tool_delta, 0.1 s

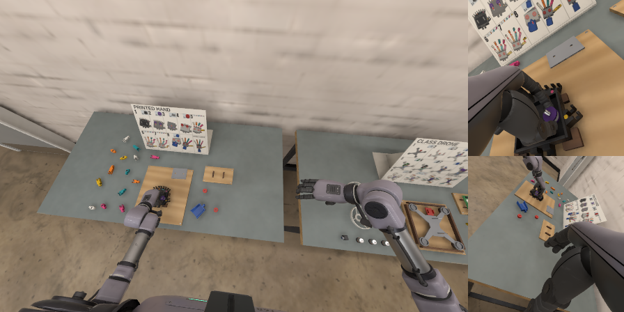R 317 645 88, 0 100 0, -96 0 28, 96, tips 15 -12 123, 26 105 124, 5 106 125, -16 106 122, -40 102 103. L -414 916 127, 2 100 2, 9 2 -100, 6, tips 15 -32 124, 22 -61 125, 5 -44 63, -12 -43 56, -28 -40 51. Base. Camera 944, 0 92 39, 100 0 0

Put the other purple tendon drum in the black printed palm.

R500500500t500500500i500500500m500500500r500500500l500500500 L500501502500500500498t500501500i500499500m500500500r500500500l500500500 B500500500
